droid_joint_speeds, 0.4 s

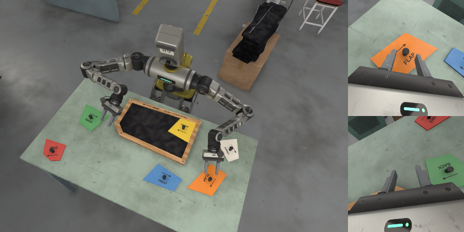R joints 86 55 -75 131 -129 97 83, 465 -221 119, 69 -17 -70, -24 -97 -1, 50. L joints 8 74 -2 120 -139 72 52, 480 437 60, 70 26 -67, 34 -94 0, 50. Torso joints 286. Base. Camera 966 324 1293, -51 -15 -85, -38 92 7

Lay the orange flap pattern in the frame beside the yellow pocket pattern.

[-0.05, 0.49, -0.02, 0.00, -0.02, 0.09, 0.17, 0.55, 0.02, 0.01, -0.06, -0.02, -0.01, -0.04, 0.02, 0.55, 0.005, 0.000, 0.000, 0.000]
